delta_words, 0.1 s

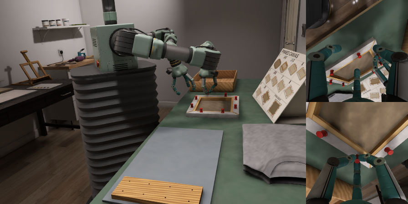R 284 390 1399, 0 100 0, -98 0 18, 6, tips 0 -11 145, 10 6 145, -10 6 145. L 161 357 1371, 34 94 4, 31 -15 94, 87, tips 0 52 147, 45 -26 146, -44 -25 147. Base. Camera 441, -2 29 96, 100 8 0

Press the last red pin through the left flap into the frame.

R down 6 tipaway 0 close 6t500514491i481489487m519489487 L right 0 open 1t500500500i500500500m500500500 B500500500
